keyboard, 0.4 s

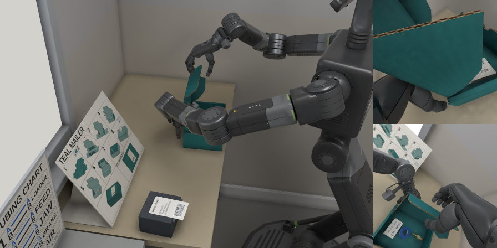R 58 766 1400, -5 100 2, -99 -5 13, 45, tips 15 17 125, 21 77 126, 4 77 125, -12 77 122, -27 79 109. L -21 1025 1378, 12 99 -1, -8 0 -100, 72, tips 15 -3 124, 21 -91 126, 4 -90 126, -12 -91 122, -27 -92 108. Base. Camera 1901, 0 59 81, 100 -1 0

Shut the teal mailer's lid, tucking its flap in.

R> a45 f18 w5 l3 x1 L> x1
